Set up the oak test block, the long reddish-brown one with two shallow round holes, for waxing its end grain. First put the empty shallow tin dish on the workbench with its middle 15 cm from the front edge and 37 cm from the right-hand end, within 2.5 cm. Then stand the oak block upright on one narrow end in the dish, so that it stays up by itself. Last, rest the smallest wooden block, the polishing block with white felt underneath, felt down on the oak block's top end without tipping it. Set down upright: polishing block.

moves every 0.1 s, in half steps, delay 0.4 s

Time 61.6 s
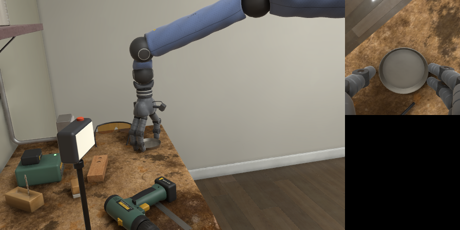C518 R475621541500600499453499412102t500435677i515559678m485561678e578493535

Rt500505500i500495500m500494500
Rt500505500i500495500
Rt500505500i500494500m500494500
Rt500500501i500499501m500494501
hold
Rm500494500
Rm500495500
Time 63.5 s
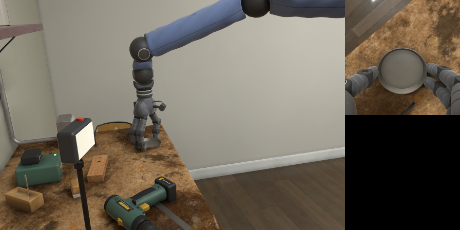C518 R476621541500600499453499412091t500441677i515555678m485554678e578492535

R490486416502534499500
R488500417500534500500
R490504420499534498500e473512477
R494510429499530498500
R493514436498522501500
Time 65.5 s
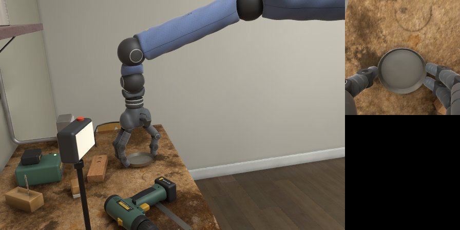C518 R470621504500600499417499445091t500441677i515554678m485554678e570496529

R504504498t500507500i500495500m500495500
Rt500501500i500500501m500499500
Rt500498500i500502500m500502500
Rt500497500i500503500m500503500
Rt500496500i500504500m500504500
Rt500492500i500510500m500510500
Rt500489500i500514500m500514500
Rt500489500i500515500m500514500
Rt500492499i500511499m500510499
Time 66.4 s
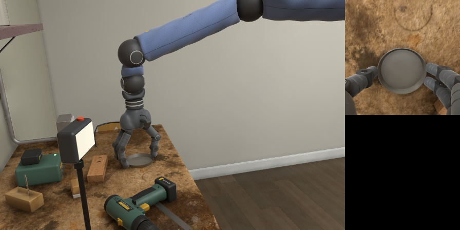C518 R470621504500600499417499444095t500439677i515556678m485556678e570496529

Ri500507499m500506499
Ri500503499m500503500
Rt500499500i500499500m500501500
Rt500505501m500498501
Rt500511501i500494501m500493501
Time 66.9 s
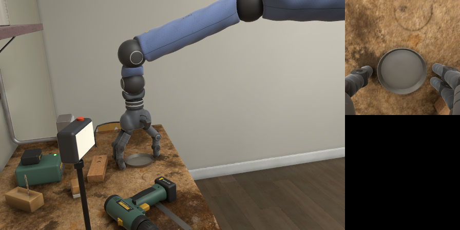C518 R470621504500600499417499444122t500427676i515572678m485571678e570496528

Rt500516502i500491502m500489502
R500490496t500513501i500493501m500490501e496496495
R497472495t500504501i500498501m500497501
R490446489501504502500t500499499i500495499m500496499
R486428485503506501500t500503499i500491499m500490499
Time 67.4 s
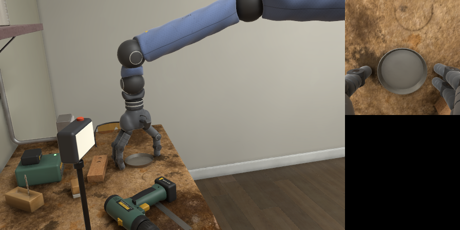C518 R470621504500600499417500444119t500429676i515570678m485571678e570496528

R472430474503512501500t500507499i500490499
R451444464504522500500t500509500i500488500m500488500
R438468455507528501500t500507500i500488500m500489500e436494429
R431486449507530501500t500506500i500495500m500495500e429492414
R435494454507530501500t500506500i500495500m500496500e432492411
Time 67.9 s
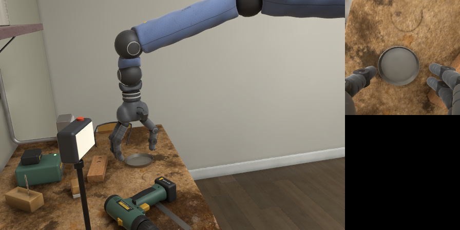C518 R467610502499600500415499447098t500439676i515559678m485558678e568490526

R441494457508530503500e439506416
R450494462506526504500t500501500i500499500m500499500e448516425
R457496467505522502500t500505500i500495500m500495500
R464496473505518502500t500502500i500499500m500499500
R471496477504514503500t500505500i500496500m500496500
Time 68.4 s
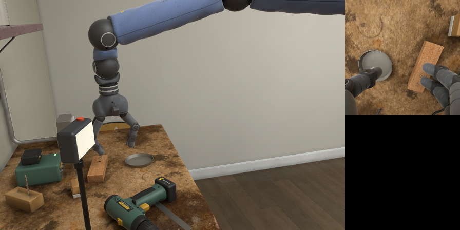C518 R450604491500600506404501472076t500449676i515548678m485548678e552487505

R480496483503508501500t500499500i500501500m500501500
R494496492t500499500
R502496495501500502500
hold
hold
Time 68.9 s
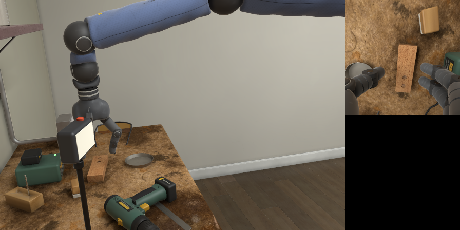C518 R439604484500600509401501489069t500453677i515545678m485545678e544490493

R502516499t500502500i500498500m500498500
R502536499501500502500t500506500i500495500m500495500
R502548499t500503500i500498500m500498500
R502548499t500499500m500501500
R504544498t500498500i500502500m500502500
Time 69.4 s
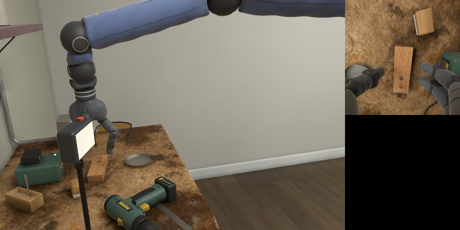C518 R438604483500600510400501490070t500453676i515546678m485546678e543490492

R504536498i500501500m500501500
R504526498
R505520497
R504510498
hold
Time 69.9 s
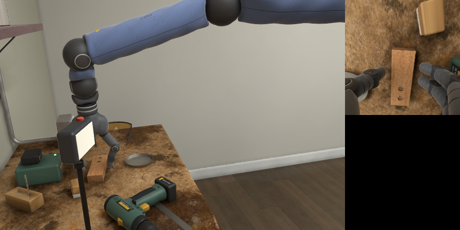C518 R438617484499599510400500490067t500455676i515544678m485544678e542499491

R504502498500502500500i500501501
hold
hold
Rt500504500i500497501m500496500
Rt500505500i500495500m500495500
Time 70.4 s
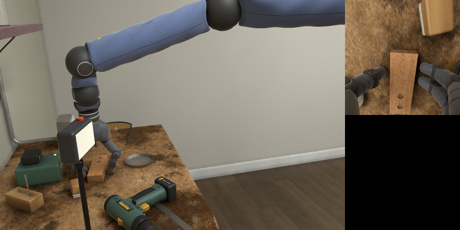C518 R438621484498600510400499490067t500455676i515543678m485544678e543501492

Rm500495500
Rt500505500i500495500m500495500
R504502498t500505500m500495500
Rt500505500m500495500
Rt500505500i500500501m500495500
